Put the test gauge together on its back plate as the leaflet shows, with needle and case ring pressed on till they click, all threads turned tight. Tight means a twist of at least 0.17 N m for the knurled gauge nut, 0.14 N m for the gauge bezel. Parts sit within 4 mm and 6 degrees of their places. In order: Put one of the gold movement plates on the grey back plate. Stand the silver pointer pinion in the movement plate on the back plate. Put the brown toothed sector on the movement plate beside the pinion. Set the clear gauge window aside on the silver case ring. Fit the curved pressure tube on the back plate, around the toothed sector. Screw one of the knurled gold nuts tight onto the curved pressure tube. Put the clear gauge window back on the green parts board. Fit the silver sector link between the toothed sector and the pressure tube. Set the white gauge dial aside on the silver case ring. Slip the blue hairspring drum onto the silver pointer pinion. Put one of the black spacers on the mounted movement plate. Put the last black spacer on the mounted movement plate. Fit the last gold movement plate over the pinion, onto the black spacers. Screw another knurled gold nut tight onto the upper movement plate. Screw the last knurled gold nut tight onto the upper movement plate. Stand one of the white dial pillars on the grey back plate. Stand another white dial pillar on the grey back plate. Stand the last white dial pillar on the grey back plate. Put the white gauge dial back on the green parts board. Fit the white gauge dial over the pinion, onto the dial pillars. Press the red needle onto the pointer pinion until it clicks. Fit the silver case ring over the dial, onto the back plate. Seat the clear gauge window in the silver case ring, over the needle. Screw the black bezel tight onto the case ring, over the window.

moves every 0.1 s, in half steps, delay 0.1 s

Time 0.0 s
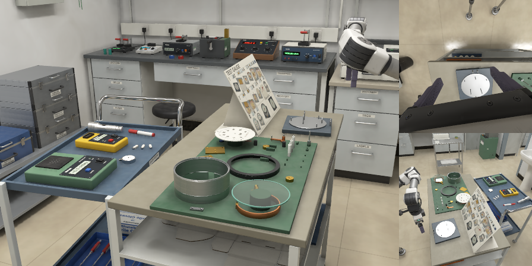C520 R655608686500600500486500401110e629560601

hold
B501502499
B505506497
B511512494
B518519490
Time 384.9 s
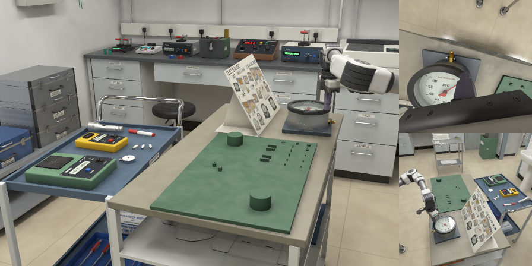C520 R627631670500600500511500401000e624575581

R433504480
R430504490
R431504499
R431504509
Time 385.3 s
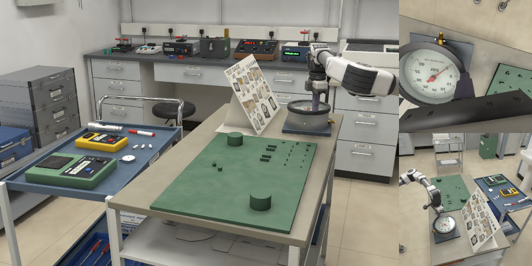C520 R614631666500600499511499401000e624576577

R435504520
R439504530
R443504541
R451504549
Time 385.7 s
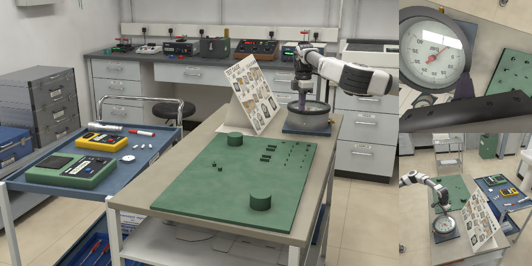C520 R601631671500600499511499401000e623577583

R459504554
R470504561
R478504567
R490504570502500501500
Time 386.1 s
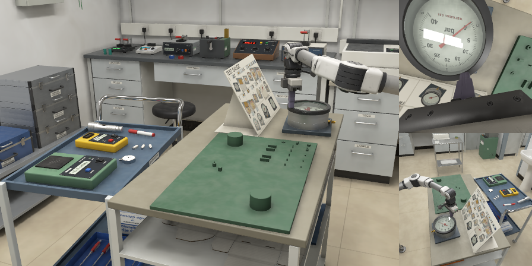C520 R594631681500600499511499401000e624578597

R501504570
R512504568
R522504566
R533504560
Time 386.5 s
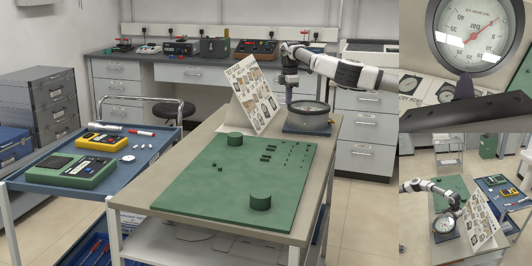C520 R594632696500600499511499401000e628580612

R542504555
R550504545
R557504535
R562504522
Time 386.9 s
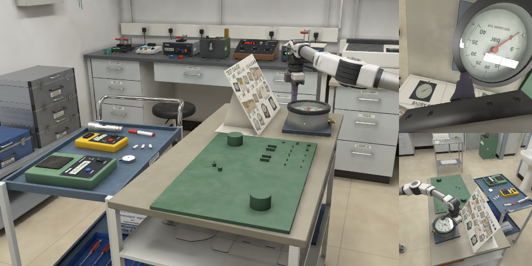C520 R603632706500600499511499401000e631580621

R564504512
R556504502
R545504496
R527504494
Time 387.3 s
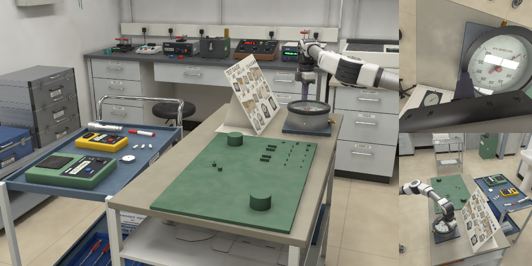C520 R615632708499600500511500401000e631579620

hold
hold
R503504499
R504504500
R507504499
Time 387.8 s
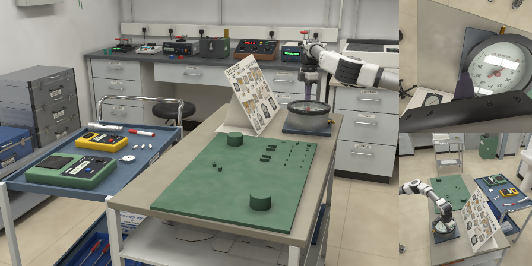C520 R617632708499600500511500401000e631579618

R512504497
R512504497
R511502496
R507502499
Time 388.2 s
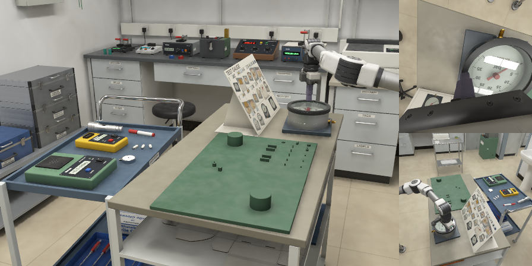C520 R618632707500600500511500401000e630578618

hold
hold
R507504499
R510504498
R513504495
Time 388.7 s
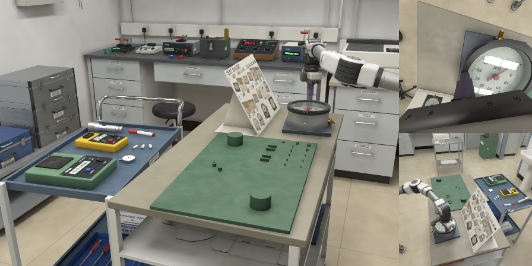C520 R619632707500600500511500401000e630578617

R513504495
R511504496
hold
hold
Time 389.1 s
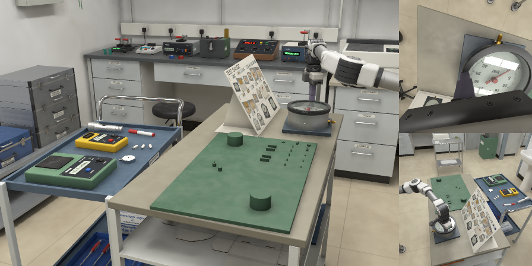C520 R621632706500600500511500401000e630578616

hold
R503488499
R504470502
R502450505
R506444511500500500540
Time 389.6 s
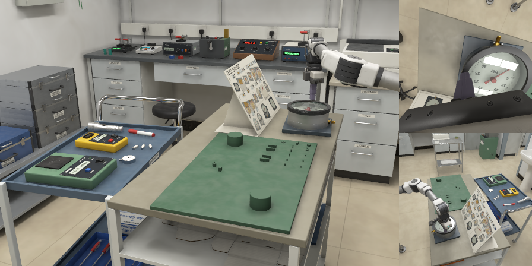C520 R622629706500600499511499401000e630577616

R515444530500500500540
R525444554500500500540
R531446570500500500540
R534450573500500500540
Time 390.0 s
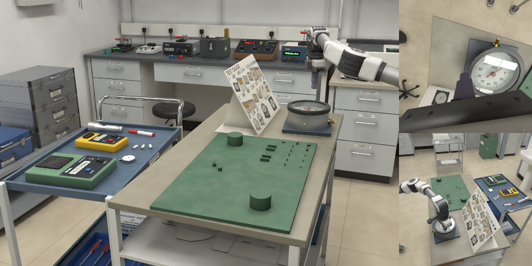C520 R624617712500600500511500401000e635572624

R530460563500500500540
R523470549502500501540
R512484527502500501528
hold
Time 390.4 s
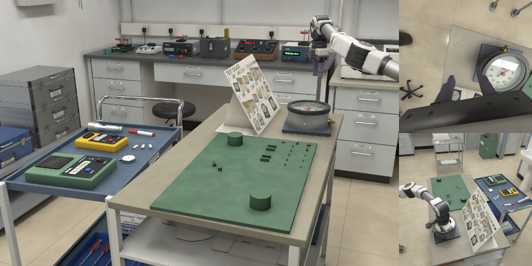C520 R630609724500600499511499401049e646569638

hold
hold
hold
hold
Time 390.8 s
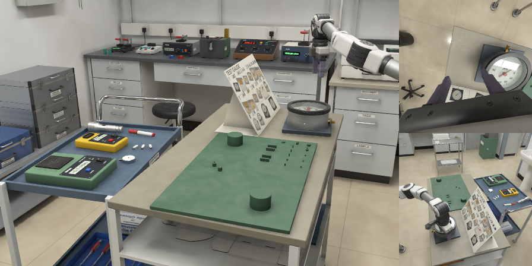C520 R631608726500600500511500401070e647569639

hold
hold
hold
hold
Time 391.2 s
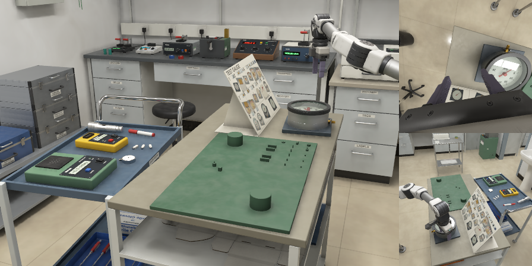C520 R631608726500600500511500401070e647569639

hold
hold
hold
hold
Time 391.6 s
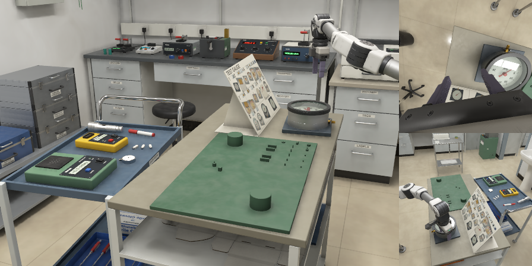C520 R631608726500600500511500401070e647569639

done
